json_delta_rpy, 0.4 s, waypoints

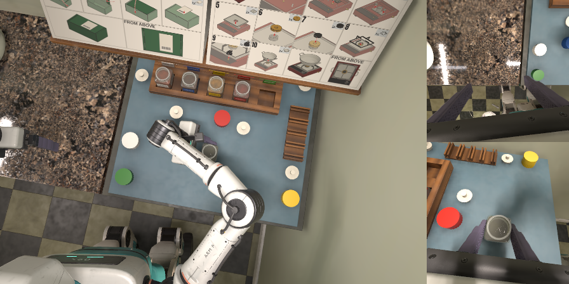R 457 -323 78, -9 -52 -85, -99 17 0, 56. L 440 175 279, 0 0 -100, 0 -100 0, 128. Base. Camera 332 -328 1158, 15 0 -99, 2 -100 1

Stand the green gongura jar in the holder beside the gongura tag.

{"right": {"position": {"x": 28.7, "y": -40.2, "z": 42.2}, "rotation": {"roll": 0.1, "pitch": -0.1, "yaw": 19.0}, "grip": 0.36}, "left": {"position": {"x": -0.4, "y": 0.2, "z": 0.3}}}
